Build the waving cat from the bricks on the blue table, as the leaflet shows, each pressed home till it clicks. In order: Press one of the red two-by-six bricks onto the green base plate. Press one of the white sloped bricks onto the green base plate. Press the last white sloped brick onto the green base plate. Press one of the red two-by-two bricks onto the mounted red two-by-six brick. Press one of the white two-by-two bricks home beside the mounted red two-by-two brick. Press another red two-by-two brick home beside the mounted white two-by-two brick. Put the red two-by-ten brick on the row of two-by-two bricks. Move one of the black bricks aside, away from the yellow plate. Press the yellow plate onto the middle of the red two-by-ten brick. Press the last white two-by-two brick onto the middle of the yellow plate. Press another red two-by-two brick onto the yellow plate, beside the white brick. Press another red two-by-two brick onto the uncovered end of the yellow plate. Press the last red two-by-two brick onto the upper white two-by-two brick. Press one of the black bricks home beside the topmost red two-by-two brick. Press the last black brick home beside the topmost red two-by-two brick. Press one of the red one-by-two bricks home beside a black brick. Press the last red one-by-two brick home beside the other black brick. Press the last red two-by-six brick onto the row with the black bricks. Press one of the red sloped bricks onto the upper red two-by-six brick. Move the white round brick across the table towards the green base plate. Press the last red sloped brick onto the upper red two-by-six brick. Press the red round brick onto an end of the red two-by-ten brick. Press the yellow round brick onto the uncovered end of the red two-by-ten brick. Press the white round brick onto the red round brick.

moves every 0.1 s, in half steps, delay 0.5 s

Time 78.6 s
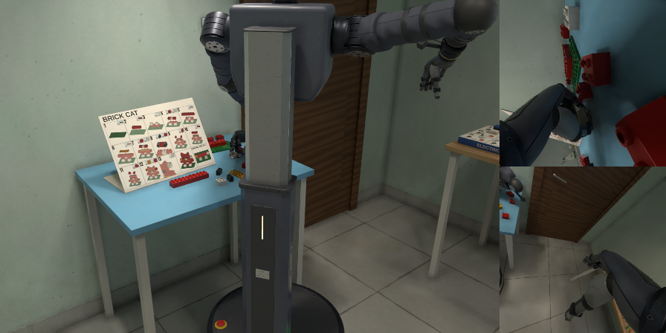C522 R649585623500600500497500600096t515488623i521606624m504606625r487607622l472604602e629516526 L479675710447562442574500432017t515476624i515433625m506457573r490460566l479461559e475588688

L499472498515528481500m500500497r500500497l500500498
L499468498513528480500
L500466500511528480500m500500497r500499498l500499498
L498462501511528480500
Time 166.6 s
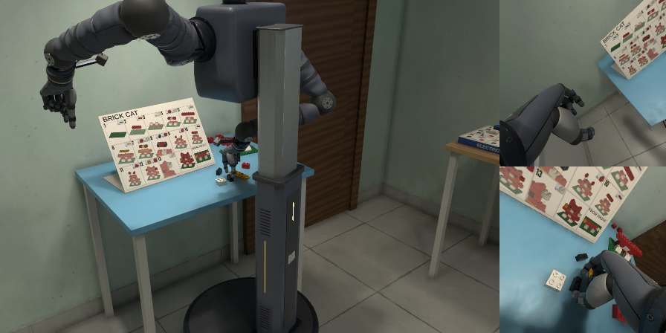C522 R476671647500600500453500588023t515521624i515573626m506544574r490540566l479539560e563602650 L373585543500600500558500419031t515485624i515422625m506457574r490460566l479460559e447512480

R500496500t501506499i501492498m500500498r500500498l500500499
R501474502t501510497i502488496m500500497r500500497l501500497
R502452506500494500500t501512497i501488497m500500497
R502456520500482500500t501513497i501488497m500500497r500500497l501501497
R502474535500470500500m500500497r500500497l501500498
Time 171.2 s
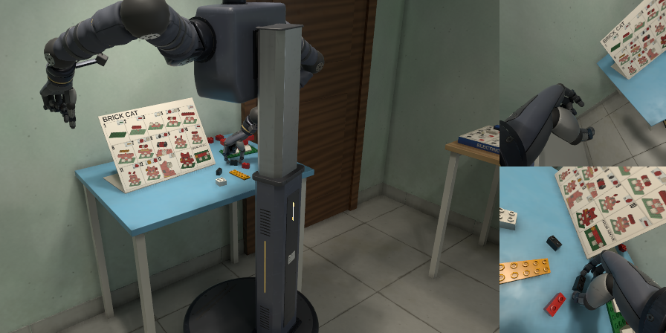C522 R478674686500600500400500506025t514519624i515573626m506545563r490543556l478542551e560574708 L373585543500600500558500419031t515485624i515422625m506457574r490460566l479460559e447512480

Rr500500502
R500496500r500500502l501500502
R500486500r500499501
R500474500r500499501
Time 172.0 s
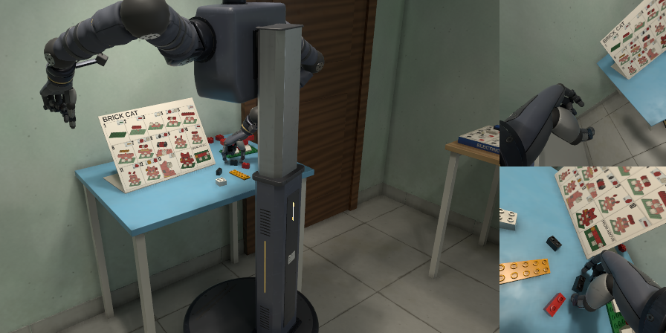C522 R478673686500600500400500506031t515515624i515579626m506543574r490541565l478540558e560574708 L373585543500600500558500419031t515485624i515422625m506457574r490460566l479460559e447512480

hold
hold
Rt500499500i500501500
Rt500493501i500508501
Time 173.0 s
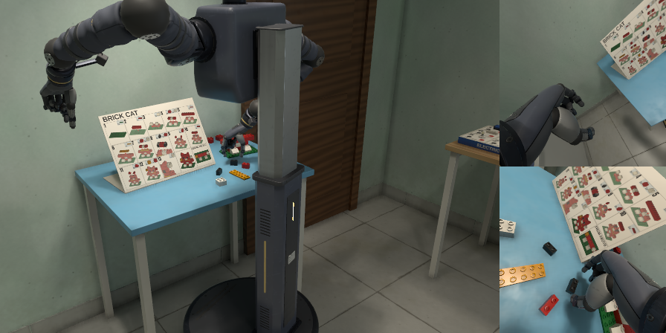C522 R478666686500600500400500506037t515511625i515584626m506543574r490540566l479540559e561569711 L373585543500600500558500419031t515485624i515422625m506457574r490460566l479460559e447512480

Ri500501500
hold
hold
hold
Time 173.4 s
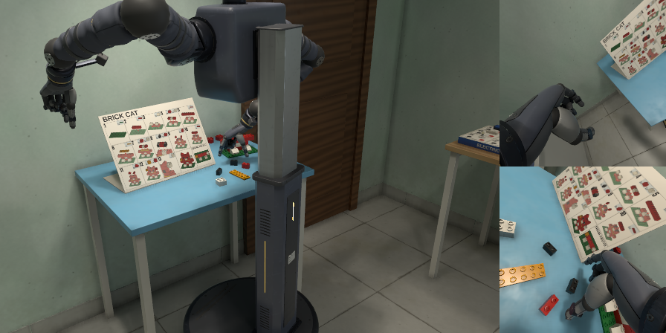C522 R478666686500600500400500506071t515488623i515605624m506543574r490540566l479540559e561569711 L373585543500600500558500419031t515485624i515422625m506457574r490460566l479460559e447512480

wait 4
R493472506t500506501i499488502
R485440515t500511501i499482498
R478418525t500513501i500484497
R475406528500498500500t500511498i500488488
R476400526500488500500t500511492i501488485
R479402523500476500500t501513483i502490487
R486416516500468500500t501510485i501497494
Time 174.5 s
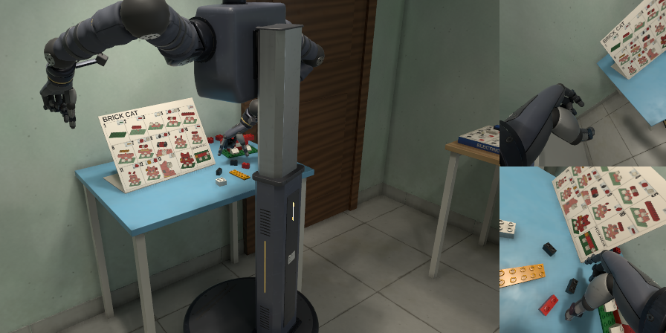C522 R478664687500600500400500506069t515489623i515603624m506543574r490540566l479540559e560567712 L373585543500600500558500419031t515485624i515422625m506457574r490460566l479460559e447512480

R493432506500464500500t500507493i500502500
R504454491498464501500t499502500i500496499m500500499r500500499l500500499
R511472480498464501500t500502498i500498499m500501500r500500501l500499500
R517494472500462500500t500500499i500500499r499500500
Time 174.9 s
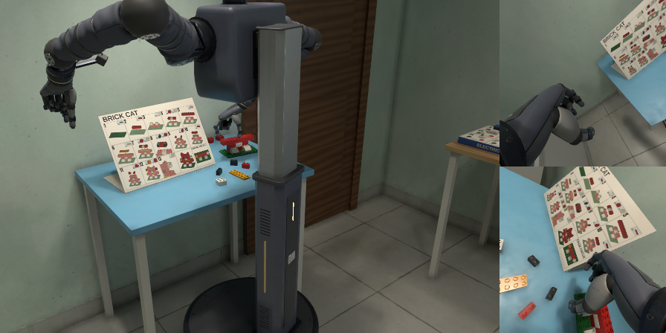C522 R473644692500600500400500502041t515506622i515581614m506543574r490540566l479540559e558551720 L373585543500600500558500419031t515485624i515422625m506457574r490460566l479460559e447512480

R518512470500462500500t500504497i500499499m500500499r500500499l500500499
R517522472500462500500t500498500i500500501m500500501r500500499l500500501
R516524475500462500500t500502499i500497500m500499500l501500500
R516530470500466500500t501500499i500501500m500500501r500500501
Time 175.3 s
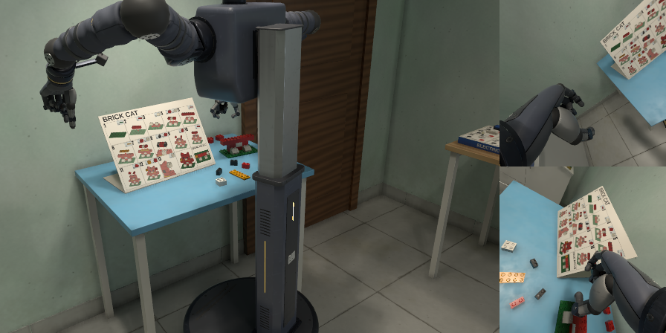C522 R471629694500600500403500477029t516516609i516577608m506543574r490540566l479540559e557536722 L373585543500600500558500419031t515485624i515422625m506457574r490460566l479460559e447512480

R519540463500472500500i500501500
R523558450500484500500
R527574440
R527582436
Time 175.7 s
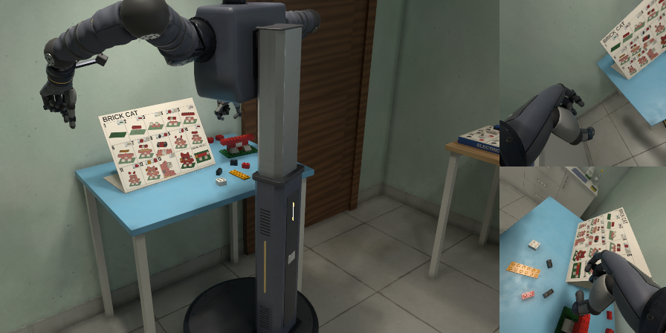C522 R475630688500600500413500450026t516518607i516574607m506544573r490540565l478539559e556537722 L373585543500600500558500419031t515485624i515422625m506457574r490460566l479460559e447512480

R526584437
R520586438
R515584442
R508572456
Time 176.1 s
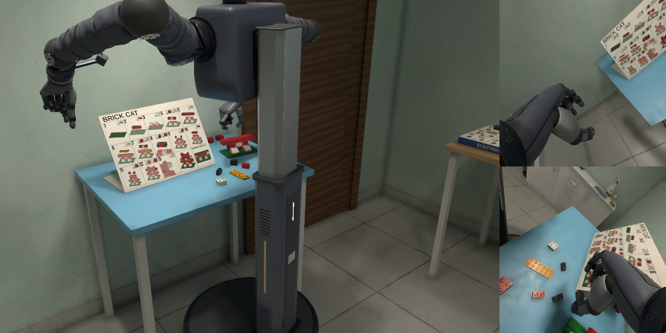C522 R479640679500600500425500434026t517518606i516575607m506544574r490540566l479539559e557548721 L373585543500600500558500419031t515485624i515422625m506457574r490460566l479460559e447512480

R504554472
R501530487
hold
hold
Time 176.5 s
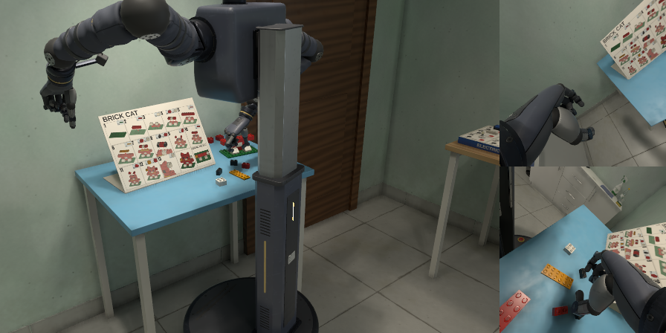C522 R484658666500600500425500434026t517518606i516575608m506544574r490540566l479539559e560566713 L373585543500600500558500419031t515485624i515422625m506457574r490460566l479460559e447512480

hold
R500500500
R500502500
R500516500
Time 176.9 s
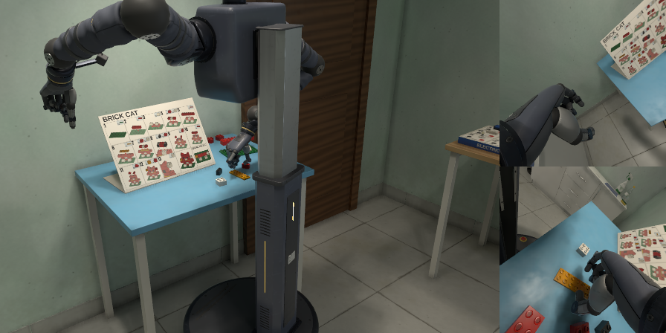C522 R485670658500600500425500434026t517518606i516575608m506544574r490540566l479539559e560577706 L373585543500600500558500419031t515485624i515422625m506457574r490460566l479460559e447512480

R500530500
R500538500
R500536500
R500528500
R500518500
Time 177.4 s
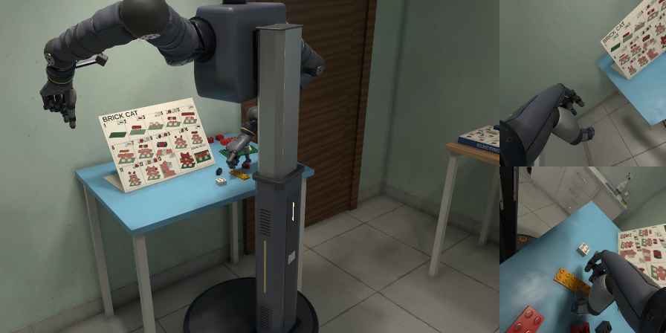C522 R485671659500600500425500434026t517518606i516575608m506544574r490540566l479539559e560578706 L373585543500600500558500419031t515485624i515422625m506457574r490460566l479460559e447512480

R500508500
hold
hold
Rt500504500i500496500
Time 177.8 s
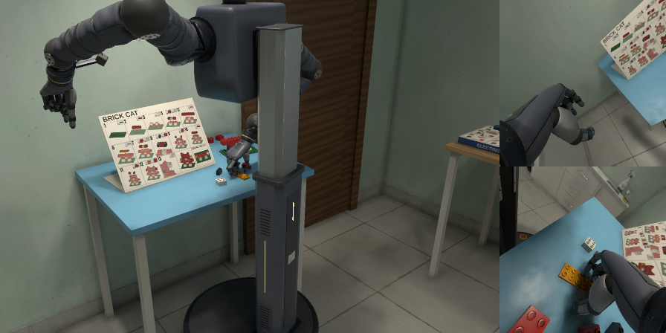C522 R485678659500600500425500434026t517518606i516575608m506544574r490540566l479539559e558581704 L373585543500600500558500419031t515485624i515422625m506457574r490460566l479460559e447512480

hold
Rt500504500i500496500
Ri500496501
Rt500502500i500496501
Rt500498501i500496501
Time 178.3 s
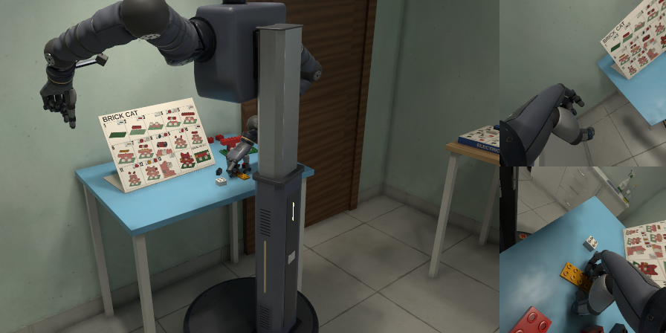C522 R485680658499600500425500434026t517518606i516575607m506544574r490540566l479539559e557583704 L373585543500600500558500419031t515485624i515422625m506457574r490460566l479460559e447512480

Rt500496500i501495500
hold
Ri501495500
Ri500496500
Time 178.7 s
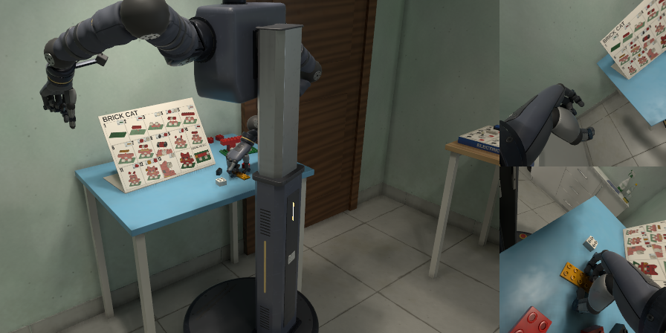C522 R485680658499600500425500434019t517523606i517570607m506544574r490540566l479539559e557583704 L373585543500600500558500419031t515485624i515422625m506457574r490460566l479460559e447512480

Ri500498501
Rt500504499i500498499m500500499r500500499
Rt500509498i501495497m500500497r500500497l500500498
Rt501511498i502491496
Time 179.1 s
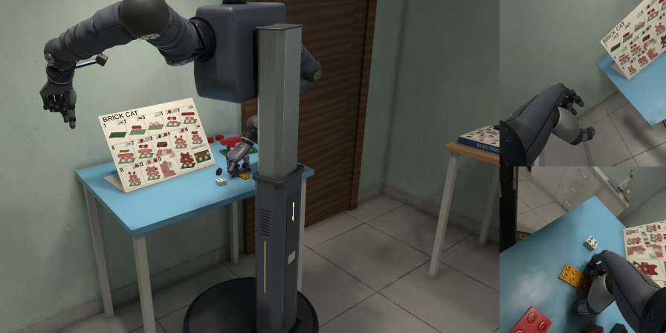C522 R485680658500600500425500434020t517520606i518565607m506544574r490540566l479539559e557583704 L373585543500600500558500419031t515485624i515422625m506457574r490460566l479460559e447512480

Ri502490496m500500497r500500497l501500497
Ri502489495m500500497r500500497
Rm500500497l501501497
Rt499507497m500500497r500500497
hold
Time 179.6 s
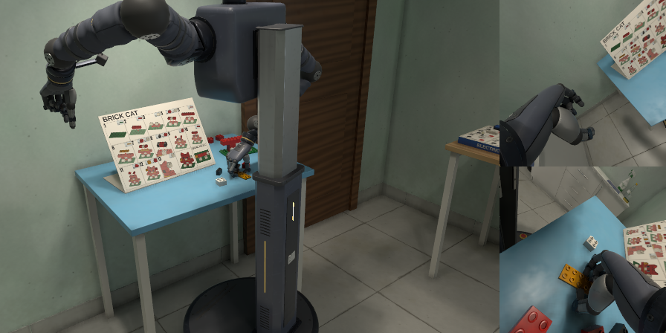C522 R485680659500600500425500434017t517522606i518565607m507544572r490540564l479539558e558583704 L373585543500600500558500419031t515485624i515422625m506457574r490460566l479460559e447512480

Rm500500497r500501497l500500498
hold
Rm500500497r500501498l500500498
R499502498
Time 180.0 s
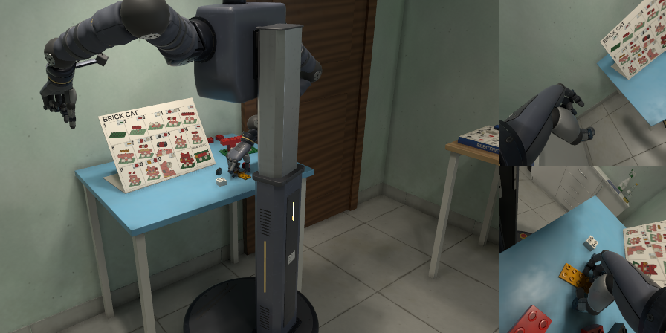C522 R485680659500600500425500434016t517523607i518565608m507544569r490540561l479539555e558583704 L373585543500600500558500419031t515485624i515422625m506457574r490460566l479460559e447512480

R499498498m500501498r499501498l500501499
R500492500
R500484500
R500470500500498500500m500501499r500502499l500501499
R499448502500496500500
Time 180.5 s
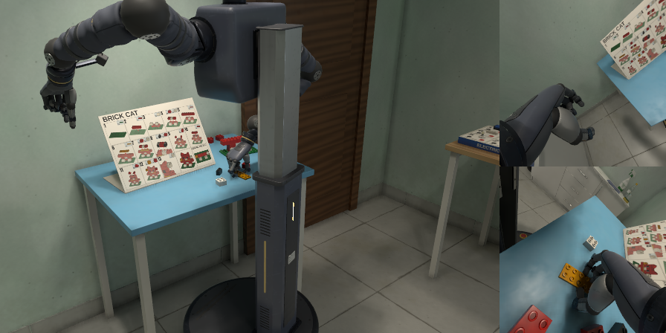C522 R485680659500600500425500434016t517524607i518565608m507544565r490541558l479540552e558583704 L373585543500600500558500419031t515485624i515422625m506457574r490460566l479460559e447512480

R498440515500488500500
R498450536500474500500
R495462555499464498500
R495472564499462498500
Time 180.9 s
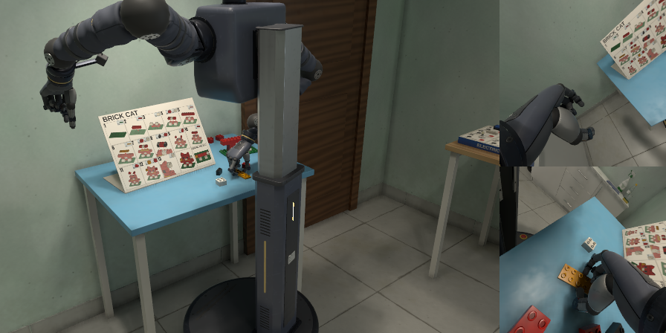C522 R485677658500600500425500434016t517524608i518565608m507545563r490542556l478541551e558582704 L373585543500600500558500419031t515485624i515422625m506457574r490460566l479460559e447512480

R496476566498462501500
R495478564498460501500
R494482566500460500500
R494484566500462500500
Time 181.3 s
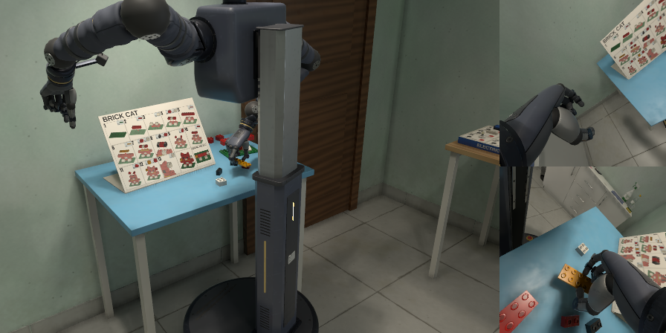C522 R485666664500600501435500424017t517524608i518565608m507545563r490543556l478542551e557573712 L373585543500600500558500419031t515485624i515422625m506457574r490460566l479460559e447512480

R494486566499462498500
R495488568499462498500
R495490568500462500500
R496490568500462500500
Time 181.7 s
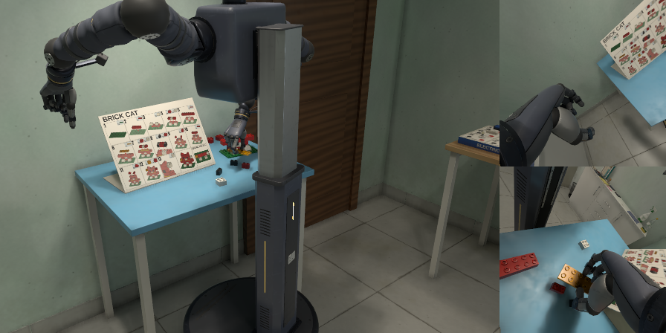C522 R484661678500600500460500408017t517524608i518565608m507545563r490543556l478542550e551565719 L373585543500600500558500419031t515485624i515422625m506457574r490460566l479460559e447512480

R496490568500462500500
R495492568502460499500
R495494568502460499500
R495496570501462498500
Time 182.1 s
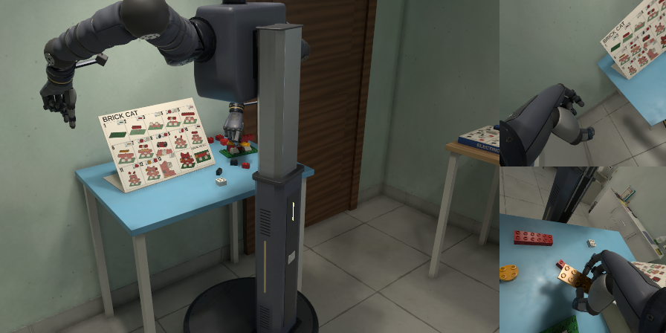C522 R483658693500600500487500401017t517524608i518565608m507545563r490543556l478542550e547565721 L373585543500600500558500419031t515485624i515422625m506457574r490460566l479460559e447512480

R495498568499462498500
R495500568500462500500
R496506559502470499500
R497516549502480499500
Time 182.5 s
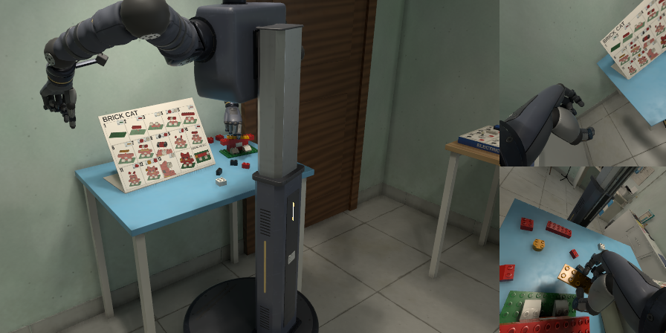C522 R482656708499600500517500401017t517524608i518565608m507545563r490543556l478542550e541568723 L373585543500600500558500419031t515485624i515422625m506457574r490460566l479460559e447512480

R499518532502490499500
R499510513
hold
hold
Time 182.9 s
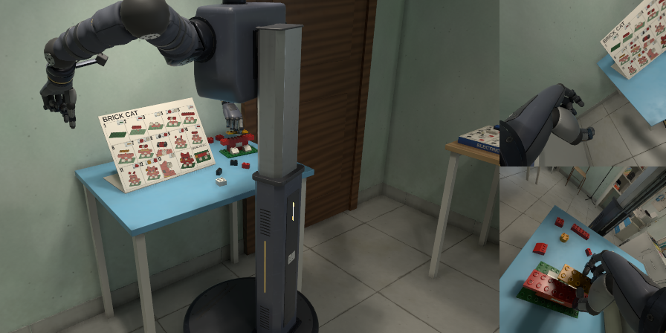C522 R481655723500600499543499410017t517524608i518565608m507545563r490543556l478542550e533571724 L373585543500600500558500419031t515485624i515422625m506457574r490460566l479460559e447512480

R503500495
R506502492500502500500
R504506493
R501510498
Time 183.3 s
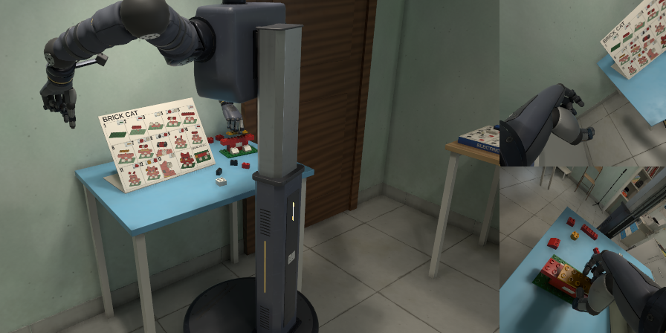C522 R480658728500600500549500413017t517524608i518565608m507545563r490543556l478542550e528574724 L373585543500600500558500419031t515485624i515422625m506457574r490460566l479460559e447512480

R502514499
R502514499
R500510500
R500506500
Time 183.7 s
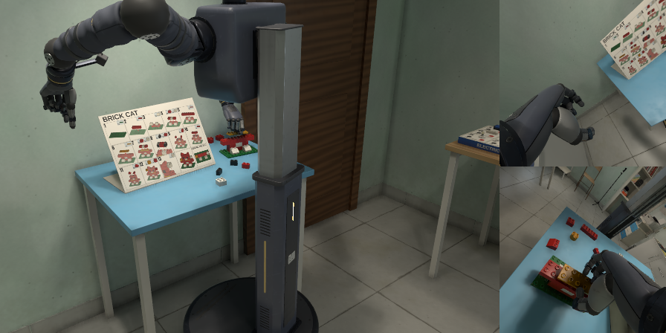C522 R481658727500600500549500413017t517524608i518565608m507545563r490543556l478542550e529573724 L373585543500600500558500419031t515485624i515422625m506457574r490460566l479460559e447512480

hold
hold
hold
R498500501500504500500
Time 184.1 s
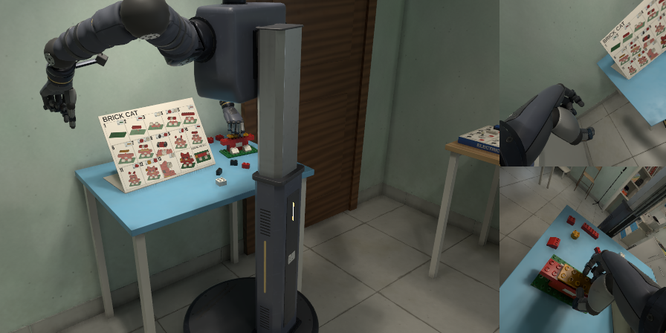C522 R481661727500600500548500413017t517524608i518565608m507545563r490543556l478542550e529575723 L373585543500600500558500419031t515485624i515422625m506457574r490460566l479460559e447512480

R495502504t499507495i501489495
hold
R498502501
R500504500500502500500
R500506500
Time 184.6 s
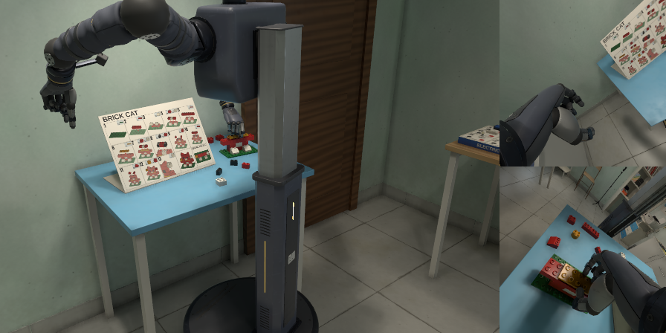C522 R481662727500600500548500413017t517524608i518565608m507545563r490543556l478542550e528575723 L373585543500600500558500419031t515485624i515422625m506457574r490460566l479460559e447512480

R501506498
hold
R499506498
hold
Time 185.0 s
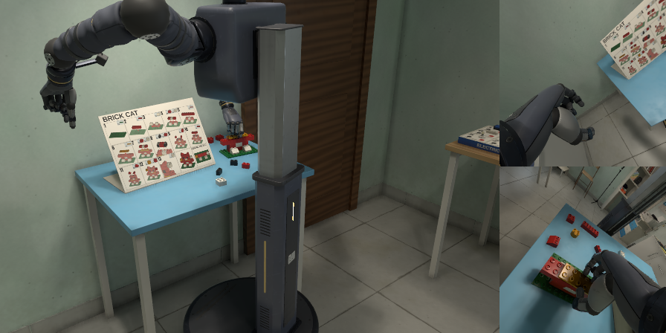C522 R480662727500600500547500412017t517524608i517566608m507545563r490543556l478542550e528575723 L373585543500600500558500419031t515485624i515422625m506457574r490460566l479460559e447512480

R500506500
R501506502
hold
R500508500
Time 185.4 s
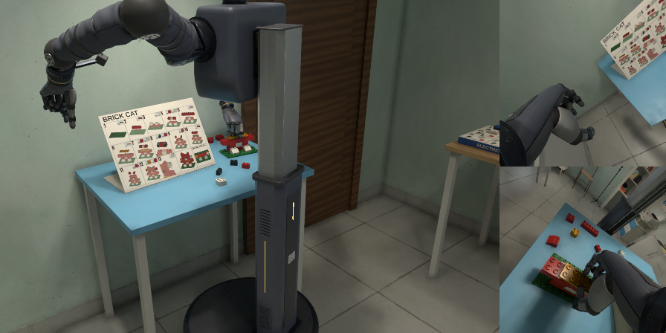C522 R481662727500600500546500411017t517524607i517566608m507545563r490543556l478542550e528576723 L373585543500600500558500419031t515485624i515422625m506457574r490460566l479460559e447512480

hold
hold
R502504499500496500500
R502502499500494500500
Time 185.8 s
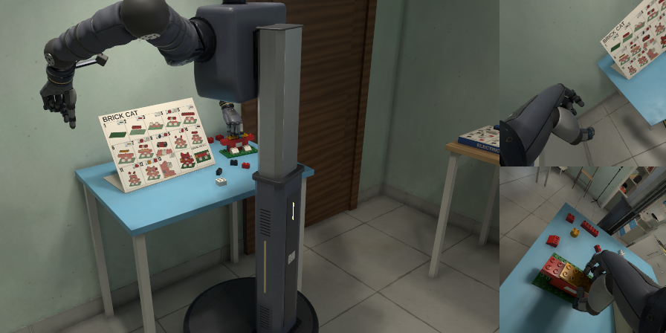C522 R480662727500600500546500411017t517524607i517566608m507545563r490543556l478542550e528576723 L373585543500600500558500419031t515485624i515422625m506457574r490460566l479460559e447512480

R504502501500494500500
R506502500500496500500
R504502499
R499502496
R498502499
R499502502
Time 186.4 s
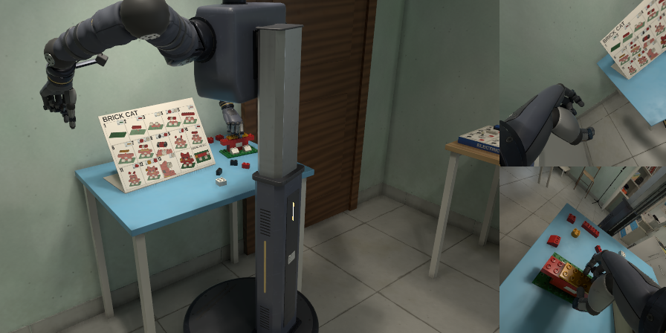C522 R481662727500600500548500412017t517524607i517566608m507545563r490543556l478542550e528576723 L373586543500600500558500419031t515485624i515422625m506457574r490460566l479460559e447512480

R499504502
R500504500
R500504500t498505497
hold
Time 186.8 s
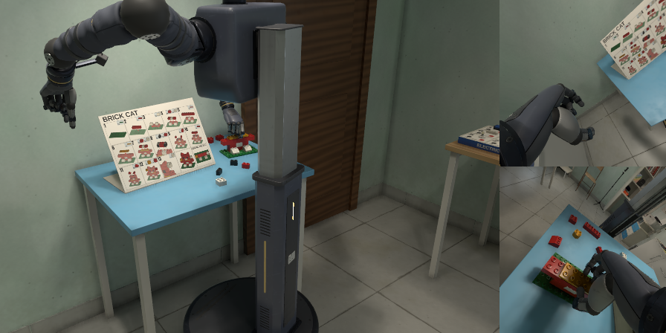C522 R481662727500600500550500413017t517524607i517566608m507545563r490543556l478542550e528575723 L373585543500600500558500419031t515485624i515422625m506457574r490460566l479460559e447512480

hold
R500502500t499503499i501493498
R500500500t501500500i500499500
Rt500498500i500502500
R500500500t500497500i500503499
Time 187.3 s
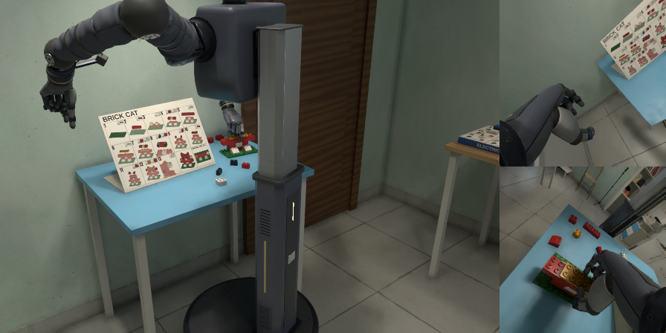C522 R481662727500600500550500413017t517525607i517567609m507545563r490543556l478542550e528576723 L373585543500600500558500419031t515485624i515422625m506457574r490460566l479460559e447512480

R500492500t499495501i499504500
R500486500t499498500i499504500m500500501
R501486502m500499505r500499502l500499501
R502492501t500501499m500499506r500498506l500498505
R502496501i500500499m500500506r500498504l500499504
Rm500500506r500498507l501499506
Rt500501500m500499505
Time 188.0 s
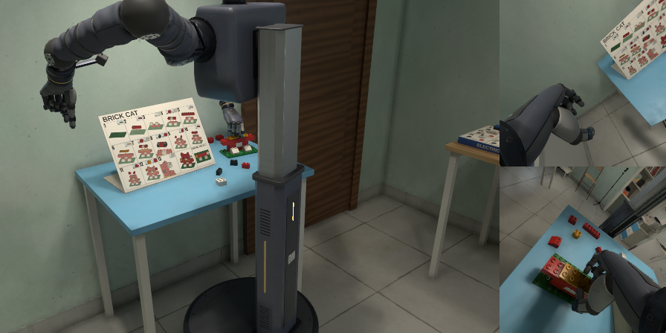C522 R481661727500600500550500413022t517521607i517570608m507545563r490543556l478542550e528575723 L373585543500600500558500419031t515485624i515422625m506457574r490460566l479460559e447512480

Rm500499504r500500504l501499504
Rt501504500i501496500r500500502
Rt501505500i501495500
Rr500500501l500500501
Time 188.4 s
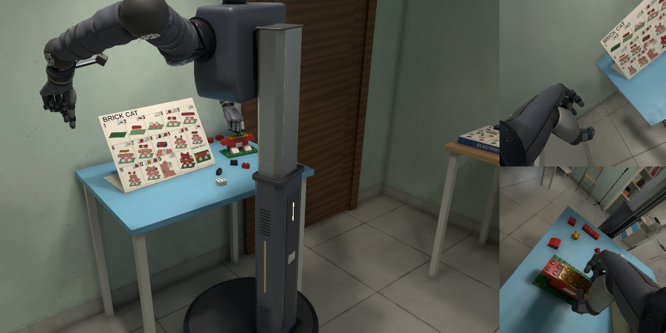C522 R481660728500600500550500413022t516521606i517572608m507545569r490541560l478540555e529574724 L373585543500600500558500419031t515485624i515422625m506457574r490460566l479460559e447512480

Ri500496500
Rt500502500
Rt500502500
Rt500500499
